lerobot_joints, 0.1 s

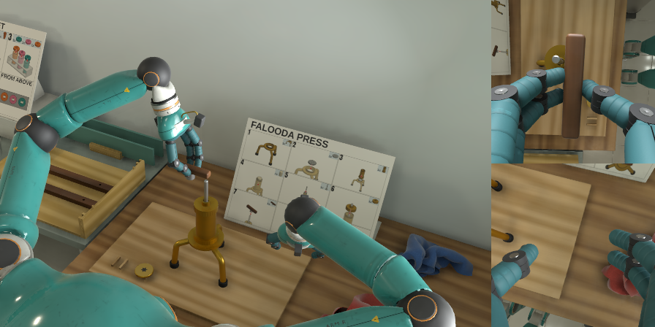R joints 113 90 -81 131 87 -66 142, 458 -208 216, 49 17 -86, 32 -95 0, 70, tips 0 -44 146, 12 43 147, -12 43 147. L joints 111 56 -53 88 -65 98 -114, 468 71 335, 0 -35 -94, -100 0 -1, 12, tips 0 15 144, 12 -14 146, -12 -14 146. Torso joints 459. Base. Camera -485 -483 1160, 74 32 -59, 43 -90 4
{"right_j1.pos": 112.7, "right_j2.pos": 89.9, "right_j3.pos": -80.6, "right_j4.pos": 131.2, "right_j5.pos": 87.4, "right_j6.pos": -65.9, "right_j7.pos": 142.0, "right_grip.pos": 55, "right_thumb_x.pos": 0.0, "right_thumb_y.pos": -44.0, "right_thumb_z.pos": 145.7, "right_index_x.pos": 11.5, "right_index_y.pos": 42.7, "right_index_z.pos": 146.8, "right_middle_x.pos": -11.5, "right_middle_y.pos": 42.8, "right_middle_z.pos": 146.5, "left_j1.pos": 110.9, "left_j2.pos": 55.5, "left_j3.pos": -53.0, "left_j4.pos": 87.9, "left_j5.pos": -65.4, "left_j6.pos": 98.2, "left_j7.pos": -113.9, "left_grip.pos": 9, "left_thumb_x.pos": 0.0, "left_thumb_y.pos": 14.6, "left_thumb_z.pos": 144.2, "left_index_x.pos": 11.5, "left_index_y.pos": -14.1, "left_index_z.pos": 146.1, "left_middle_x.pos": -11.5, "left_middle_y.pos": -13.9, "left_middle_z.pos": 146.2, "t1.pos": 459.4, "forward.pos": 0.0, "left.pos": 0.0, "turn_left.pos": 0.0}

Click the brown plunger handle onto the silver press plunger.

{"right_j1.pos": 112.7, "right_j2.pos": 89.9, "right_j3.pos": -80.6, "right_j4.pos": 131.2, "right_j5.pos": 87.4, "right_j6.pos": -65.9, "right_j7.pos": 142.0, "right_grip.pos": 56, "right_thumb_x.pos": 0.0, "right_thumb_y.pos": -44.5, "right_thumb_z.pos": 145.5, "right_index_x.pos": 11.5, "right_index_y.pos": 43.1, "right_index_z.pos": 146.8, "right_middle_x.pos": -11.5, "right_middle_y.pos": 43.2, "right_middle_z.pos": 146.5, "left_j1.pos": 111.6, "left_j2.pos": 53.0, "left_j3.pos": -53.9, "left_j4.pos": 85.5, "left_j5.pos": -67.2, "left_j6.pos": 97.4, "left_j7.pos": -114.1, "left_grip.pos": 0, "left_thumb_x.pos": 0.0, "left_thumb_y.pos": -11.8, "left_thumb_z.pos": 129.8, "left_index_x.pos": 11.5, "left_index_y.pos": 8.1, "left_index_z.pos": 135.9, "left_middle_x.pos": -11.5, "left_middle_y.pos": 8.2, "left_middle_z.pos": 136.0, "t1.pos": 459.4, "forward.pos": 0.0, "left.pos": 0.2, "turn_left.pos": 0.0}
